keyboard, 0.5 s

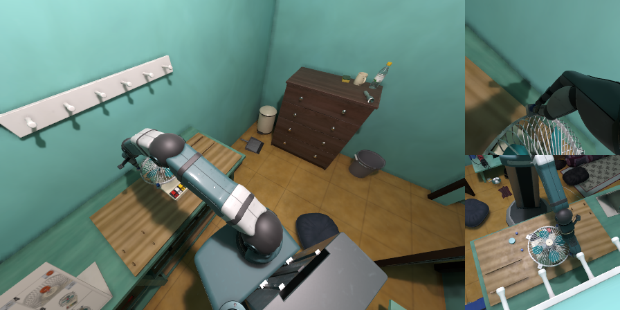R -542 702 516, 0 100 0, -83 0 56, 0, tips 15 37 124, 17 51 125, 6 44 70. Base. Camera 1665, 0 77 64, 100 0 0

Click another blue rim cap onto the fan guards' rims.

> d1 f14 z12 thumb 0 -3 0 index -1 4 -1 middle 0 0 2
